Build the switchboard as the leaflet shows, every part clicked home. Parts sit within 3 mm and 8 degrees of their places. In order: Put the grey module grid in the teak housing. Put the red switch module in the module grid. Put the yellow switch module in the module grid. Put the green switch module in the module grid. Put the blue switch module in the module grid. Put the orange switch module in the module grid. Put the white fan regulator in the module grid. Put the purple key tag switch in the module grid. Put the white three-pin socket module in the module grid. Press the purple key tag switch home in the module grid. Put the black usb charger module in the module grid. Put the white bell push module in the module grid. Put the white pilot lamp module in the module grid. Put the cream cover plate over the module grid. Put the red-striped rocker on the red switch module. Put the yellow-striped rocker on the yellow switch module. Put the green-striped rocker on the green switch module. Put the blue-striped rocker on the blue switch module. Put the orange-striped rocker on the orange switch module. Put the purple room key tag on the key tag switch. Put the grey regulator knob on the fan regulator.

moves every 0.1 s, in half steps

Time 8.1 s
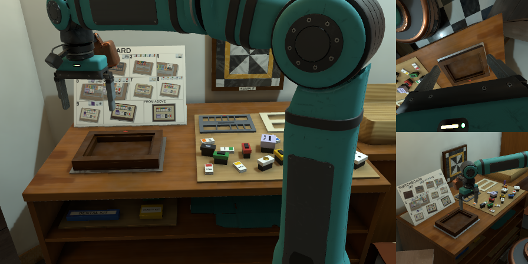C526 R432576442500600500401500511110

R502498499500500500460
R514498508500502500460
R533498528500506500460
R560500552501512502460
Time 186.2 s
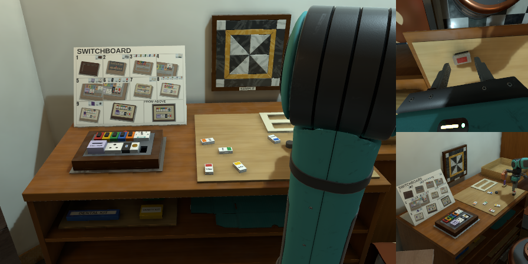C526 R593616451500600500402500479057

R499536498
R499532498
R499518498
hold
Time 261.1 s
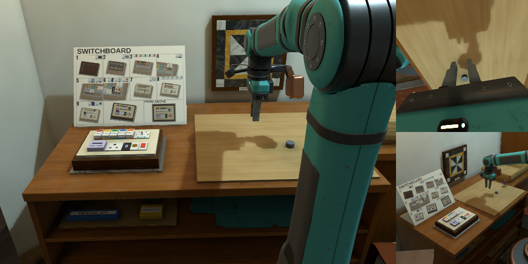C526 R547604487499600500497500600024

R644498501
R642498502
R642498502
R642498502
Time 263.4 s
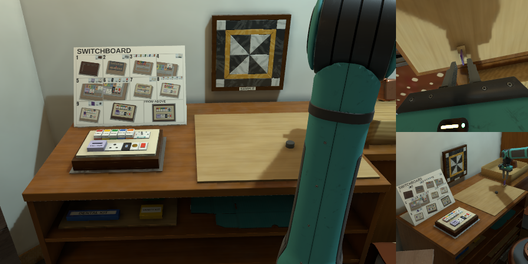C526 R613608489500600500496500600024

R502528499502506499500
R502542499500506500500
R502542499500504500500
R499538498
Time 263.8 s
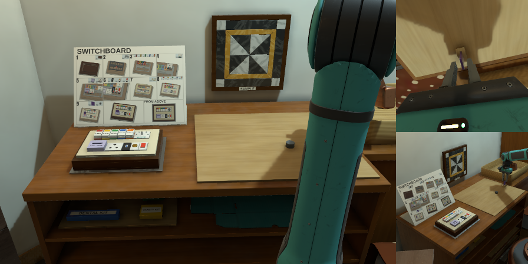C526 R613615489500600500499500600024

R499528498
R497516499
hold
hold
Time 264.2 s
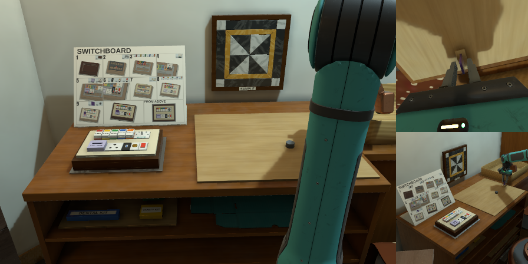C526 R613618489500600500499500600024

R499498498500500500476
hold
hold
hold
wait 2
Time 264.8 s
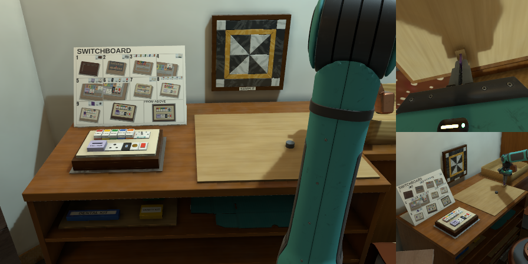C526 R613618489500600500499500600004

R499470498
R495442498
R470414496
R438408490
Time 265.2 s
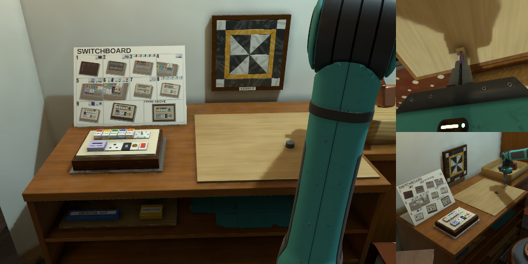C526 R612611489500600500500500600004

R402420487
R380438485
R368460483
R363474483
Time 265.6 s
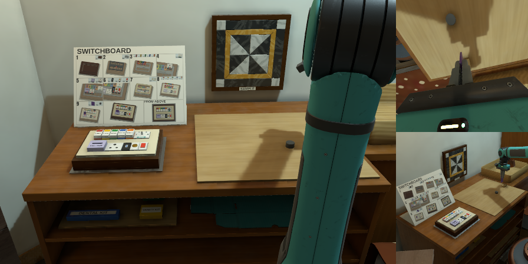C526 R595600487501600500500500600004

R361482482
R359488483
R359494483
R359498483
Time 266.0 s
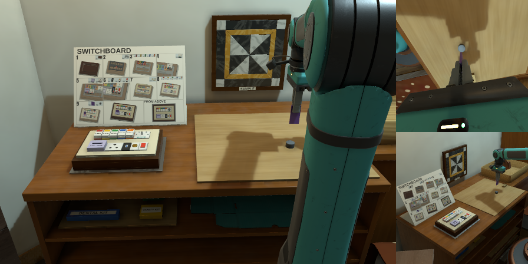C526 R572597484501600500500500600004

R359498483501498502500
R359498483
R359500483
R361498482
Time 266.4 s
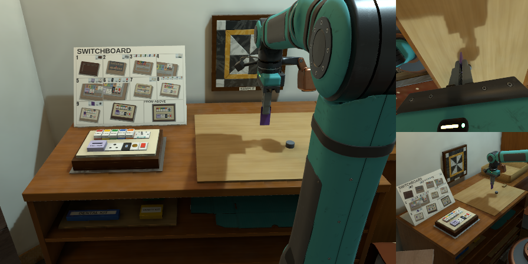C526 R548597482501600500499500600004

R361500482
R359498483
R359500483499498503500
R359498483
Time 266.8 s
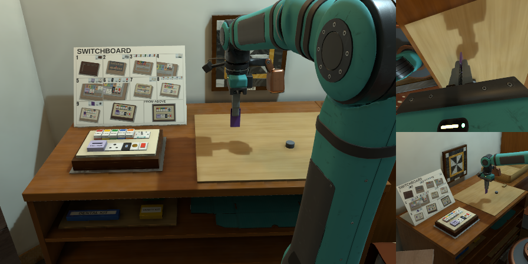C526 R525597479501600500499500600004

R359498483
R359498483
R359500483
R359500483499498503500
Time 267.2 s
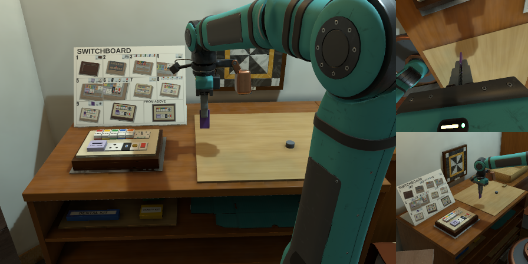C526 R501597476501600500498500600004

R359500483
R361498482
R361500482
R359498483
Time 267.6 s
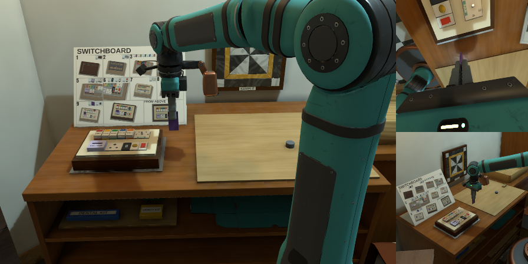C526 R478597473501600500497500600004

R359500483
R359500483
R361500482501498502500
R361500482
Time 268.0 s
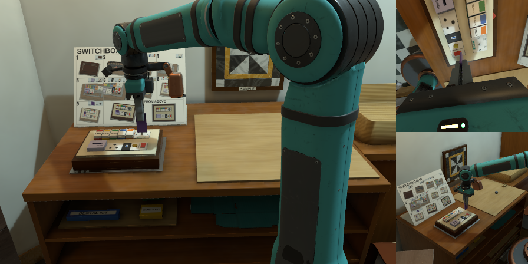C526 R454597470501600500497500600004

R362500484
R364504485
R379508486
R399514486
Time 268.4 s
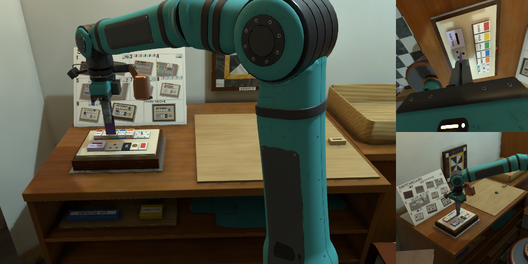C526 R432598468501600501497499600004

R433520491
R465522494
R487516498
hold
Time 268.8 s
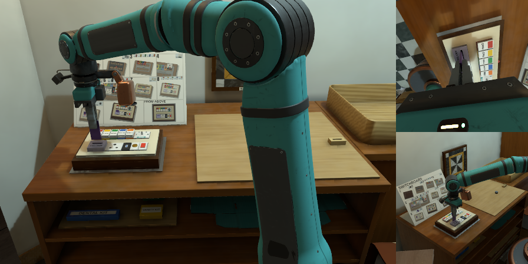C526 R423601467500600500497500600004

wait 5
R504496498
hold
hold
R504498498
R502500499
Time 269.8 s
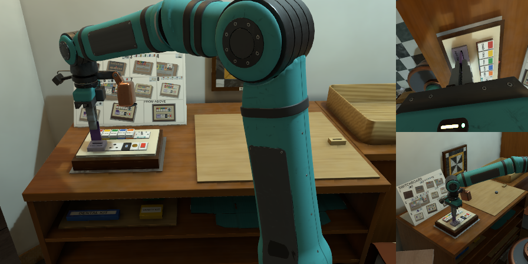C526 R423602467500600500497500600004

R502506499
R502510499
R503514496
R503514496
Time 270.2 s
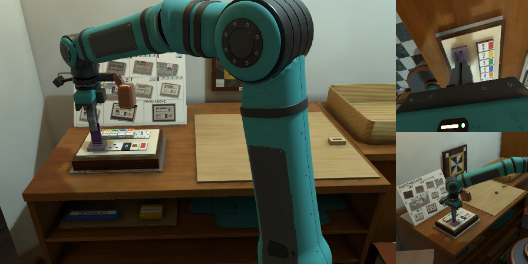C526 R423604467500600500497500600004

hold
R502504499
hold
hold
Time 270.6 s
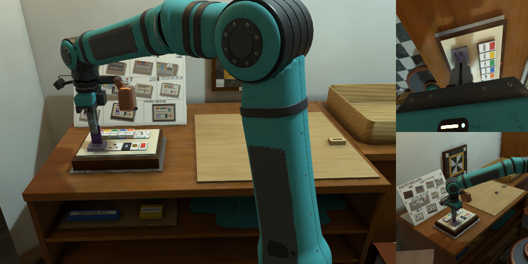C526 R423605467500600500497500600004

hold
R501506497
R501514497
R501520497
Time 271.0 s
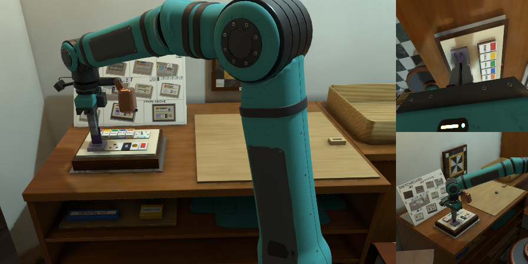C526 R423607467500600500497500600004

R501518497
R502514499
R502510499
hold
